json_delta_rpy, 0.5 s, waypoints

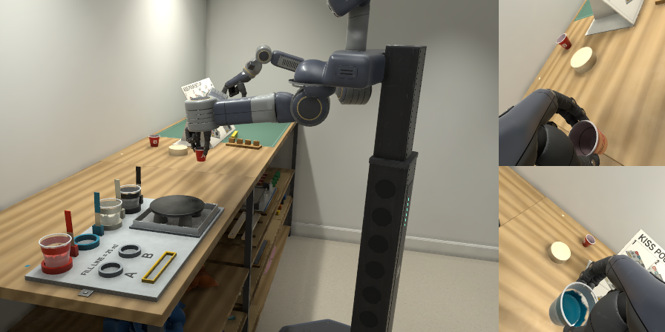R 589 -256 221, 0 0 -100, 96 27 0, 51, tips 15 12 124, 23 77 126, 6 78 125, -10 43 56, -22 42 51. L 586 -14 81, 0 -1 -100, -92 39 0, 37, tips 16 -18 124, 23 -70 125, 6 -70 125, -10 -40 62, -21 -40 56. Base. Camera -354 1399 538, 44 -85 -29, -88 -47 4

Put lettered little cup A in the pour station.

{"right": {"position": {"x": -0.3, "y": 0.6, "z": 0.5}, "grip": 0.37, "thumb": {"thumb_x": 1.3, "thumb_y": 11.1, "thumb_z": -1.0}, "index": {"index_x": 0.1, "index_y": -6.4, "index_z": -1.4}, "middle": {"middle_x": -0.5, "middle_y": -5.1, "middle_z": -1.0}, "ring": {"ring_x": -0.1, "ring_y": 0.2, "ring_z": -0.1}, "little": {"little_x": 0.7, "little_y": -0.8, "little_z": 0.7}}, "left": {"position": {"x": -8.4, "y": 73.0, "z": 91.0}, "rotation": {"roll": 0.0, "pitch": 0.3, "yaw": -12.5}, "grip": 0.22, "thumb": {"thumb_x": 0.9, "thumb_y": -12.1, "thumb_z": -1.9}, "index": {"index_x": -0.1, "index_y": 5.1, "index_z": -1.1}, "middle": {"middle_x": 0.0, "middle_y": 6.2, "middle_z": -2.1}, "ring": {"ring_x": 0.1, "ring_y": -0.9, "ring_z": -5.2}, "little": {"little_x": -0.3, "little_y": -1.0, "little_z": -3.8}}}
